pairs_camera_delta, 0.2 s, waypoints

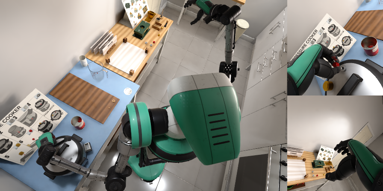R 244 -432 799, -37 -1 93, -38 -91 -16, 77, tips 15 1 124, 21 92 126, 4 93 125, -13 93 121, -27 93 108. L -509 258 859, -17 41 89, 63 74 -23, 8, tips 15 -35 124, 22 -59 125, 4 -57 126, -12 -52 122, -28 -54 109. Base. Camera 1986, 13 -45 -88

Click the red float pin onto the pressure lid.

R: position x=+0 y=+0 z=+0 grip=-1 thumb thumb_x=+0 thumb_y=+0 thumb_z=+0 index index_x=+0 index_y=+0 index_z=+0 ring ring_x=+0 ring_y=-1 ring_z=+0 little little_x=+0 little_y=+1 little_z=+0 | L: position x=+0 y=+0 z=+1 rotation rx=-0.1 ry=-0.1 rz=+0.0 grip=-8 thumb thumb_x=-1 thumb_y=-11 thumb_z=-4 index index_x=-1 index_y=+8 index_z=-3 middle middle_x=+1 middle_y=+7 middle_z=-3 ring ring_x=+0 ring_y=-1 ring_z=+0 little little_x=+0 little_y=+0 little_z=+0 | base forward=+0 left=+0 turn_left=+0.0
